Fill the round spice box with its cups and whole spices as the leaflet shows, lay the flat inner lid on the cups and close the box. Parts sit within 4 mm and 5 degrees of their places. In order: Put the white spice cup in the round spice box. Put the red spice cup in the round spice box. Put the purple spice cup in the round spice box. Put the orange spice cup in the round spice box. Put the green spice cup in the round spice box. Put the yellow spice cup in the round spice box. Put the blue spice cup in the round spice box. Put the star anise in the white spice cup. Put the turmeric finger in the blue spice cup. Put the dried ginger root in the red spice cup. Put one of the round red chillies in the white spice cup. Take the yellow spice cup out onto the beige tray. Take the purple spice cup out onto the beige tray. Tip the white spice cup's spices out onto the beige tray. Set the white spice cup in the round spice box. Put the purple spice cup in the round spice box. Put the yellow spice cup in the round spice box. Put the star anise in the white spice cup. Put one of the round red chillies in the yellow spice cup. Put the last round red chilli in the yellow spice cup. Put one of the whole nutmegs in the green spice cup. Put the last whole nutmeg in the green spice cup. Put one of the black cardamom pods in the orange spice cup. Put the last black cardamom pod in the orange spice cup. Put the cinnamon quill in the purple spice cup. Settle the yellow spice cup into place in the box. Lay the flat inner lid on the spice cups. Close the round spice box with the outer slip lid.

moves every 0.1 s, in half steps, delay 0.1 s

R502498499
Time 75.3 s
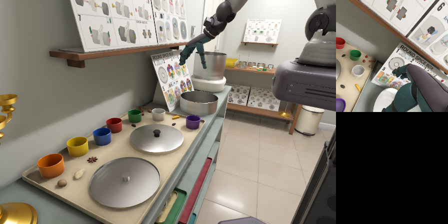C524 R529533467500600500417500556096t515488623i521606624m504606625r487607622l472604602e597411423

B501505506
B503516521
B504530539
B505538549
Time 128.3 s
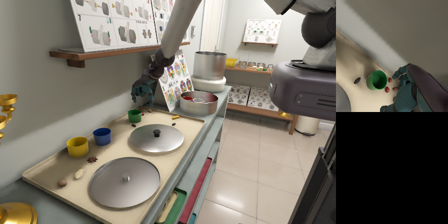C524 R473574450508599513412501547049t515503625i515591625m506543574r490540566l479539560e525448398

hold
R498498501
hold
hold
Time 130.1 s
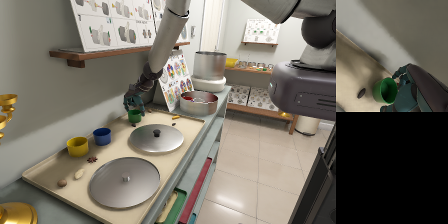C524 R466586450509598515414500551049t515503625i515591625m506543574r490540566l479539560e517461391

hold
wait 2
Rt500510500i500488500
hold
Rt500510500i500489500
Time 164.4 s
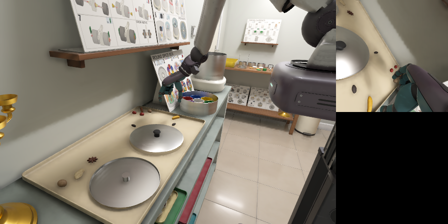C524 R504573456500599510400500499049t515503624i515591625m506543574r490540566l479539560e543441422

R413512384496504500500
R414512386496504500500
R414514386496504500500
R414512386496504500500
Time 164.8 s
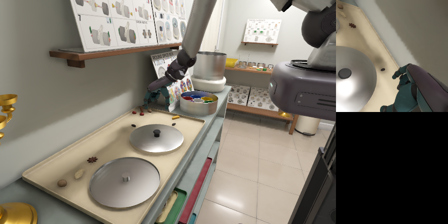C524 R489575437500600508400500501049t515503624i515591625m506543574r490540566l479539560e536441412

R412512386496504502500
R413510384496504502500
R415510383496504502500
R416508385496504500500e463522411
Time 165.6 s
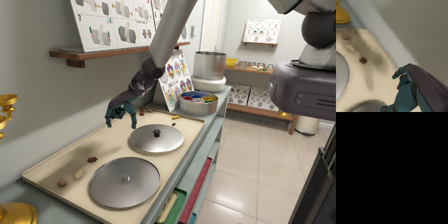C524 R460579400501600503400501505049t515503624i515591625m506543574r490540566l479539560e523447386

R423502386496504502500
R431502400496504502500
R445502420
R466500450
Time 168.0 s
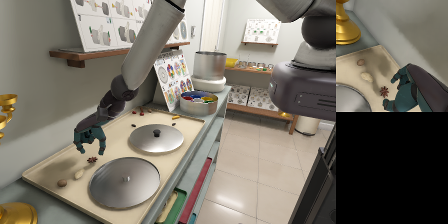C524 R444588375500600500400500508027t515518624i515575626m506543574r490540566l479539560e516461366

R502522499t500503500i500499500m500500501r500501500l501500500
R502522499t501508499i501491499m500500499r500500499l500500499
R503516501t500498500i500503500m500500501r500500501l500500501
hold
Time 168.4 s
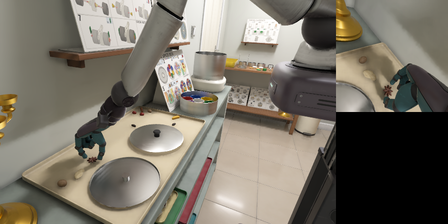C524 R444593375500600500400500508019t515523624i515571625m506543574r490540566l479539559e515465365

hold
Ri500504500
hold
Rr500500499
Rt500504500i500497500
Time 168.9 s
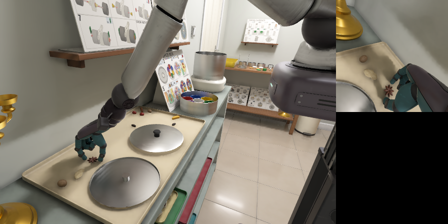C524 R444594375500600500400500508022t515521624i516573625m506543574r490540567l478539560e515466365

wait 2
Rt500504500i500497500
Ri500497500
Rt500504500
Rt500504500i500497500
Ri500497500
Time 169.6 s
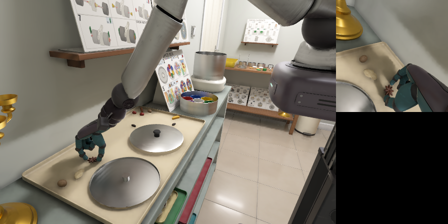C524 R444593375500600500400500508015t515526624i516569625m506543574r490540566l478539560e515466365

Rt500504500
Rt500503499m500500499l501500499
Rt500507498i500494498m500500497r500500497l501500497
hold
R503496503t500507499i500493499m500500497r500500497
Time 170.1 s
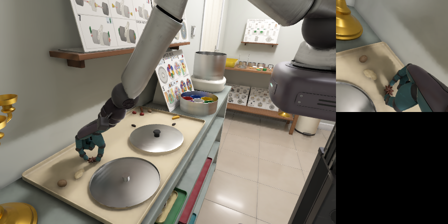C524 R444594375500600500400500508012t515528624i515568625m507543572r490540564l479539558e515466365

R503486503i501494499m500500497r500500497l501500497
R510478511m500500497r500500497
R519472522m500500497r500500497
R536472540m500500497r500501497l500501498
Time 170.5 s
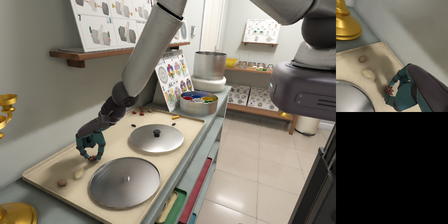C524 R445592375500600500400500508012t515529624i515567625m507544569r491540561l480539555e515464365

R553474562500498500500
R568476581m500500497e512460554
R582478596
R588478605m500501498r499501499l500501499
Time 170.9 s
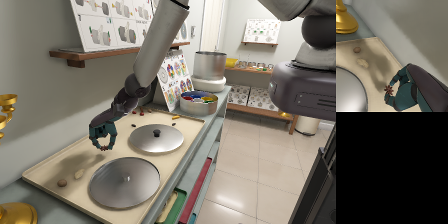C524 R453588386500600500400500507012t515529624i515567625m507544566r491541558l479540553e517458371

R593480609
R593480609
R594480608e526468585
R594478608500498500500e531470585
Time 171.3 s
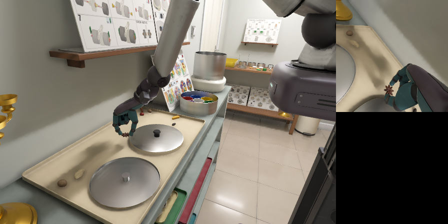C524 R468585403500600500400500507012t515529624i515567625m507544564r490541558l479541552e520451383

R594476608e535472585
R594474608e541472589
R594474608e545472587
R594472608e548474586
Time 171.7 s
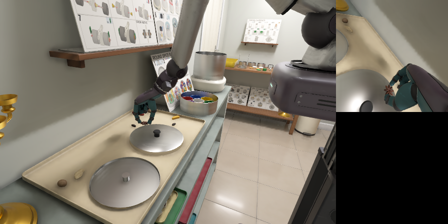C524 R483581421500600501400500506012t515529624i515567625m507544564r490541558l479541552e526447397

R593472609e551478582
R593472609e551482578
R593474609499498498500e552486573
R593476609e549490568
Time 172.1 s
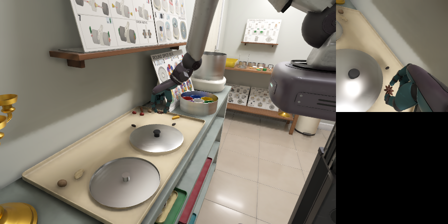C524 R498576438500600501400500506012t515529624i515567625m507544564r490541558l479541552e534442410

R593478609e547496564
R593482609e544504561
R593486611e541510560
R593490611e539518561
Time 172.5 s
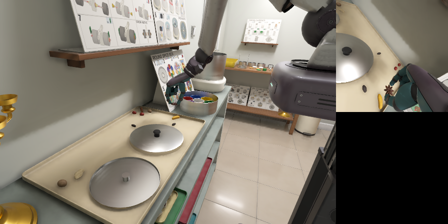C524 R513573456500600500400500505012t515529624i515567625m507544564r490541558l479541552e542441421

R593492611e539524561
R593494611500498500500e539530561
R591498610
R591500610
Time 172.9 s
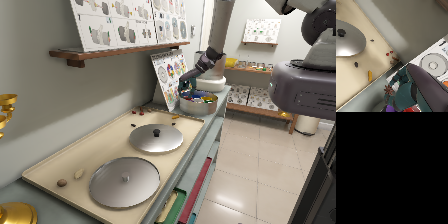C524 R528572474500600500400500505012t515529624i515567625m507544564r490541558l479541552e549444431

R591502610
R582504601
R570506584
R549506559
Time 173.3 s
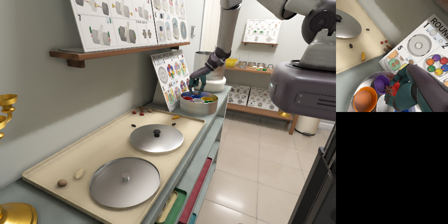C524 R542573492500600500400500504012t515529624i515567625m507544564r490541558l479541552e555451441

R530504532
R512500512
hold
hold
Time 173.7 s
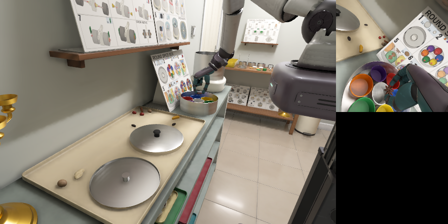C524 R547573498500600500400500504012t515529624i515567625m507544564r490541558l479541552e559455445

hold
hold
R498498496
hold
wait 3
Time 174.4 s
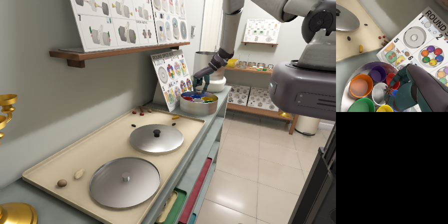C524 R546573498500600500400500505012t515529624i515567625m507544564r490541558l479541552e559455445

R501516497
R501534497
R501544497
R502542499
R504534498
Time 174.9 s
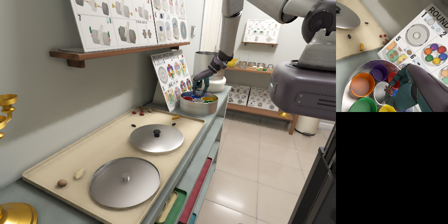C524 R546577498500600500400500504012t515529624i515567625m507544564r490541558l479541552e558458446

R504528498
hold
R499508498
hold
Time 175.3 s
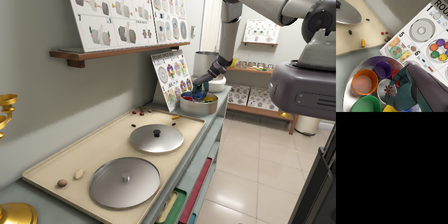C524 R547583498500600500400500504012t515529624i515567625m507544564r490541558l479541552e559462448

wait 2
Rt501505499i501496499r500501500
Rt500502500i500499500
Rt500499500i500501500r500499500
Rt500497500i500503500r500499500
Rt500497500
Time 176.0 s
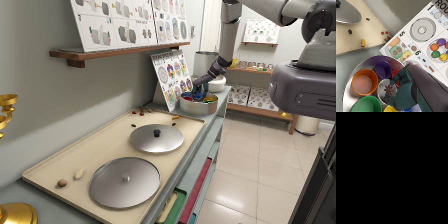C524 R546583498500600500400500504014t515528625i515568625m507544564r490542558l479541552e559462448

Ri500502500
Rt500497500i500499500m500499503r500500502l500499502
Rt500497500i499500500m500500506r500500504l501498503
R501496497m500500506l500499505
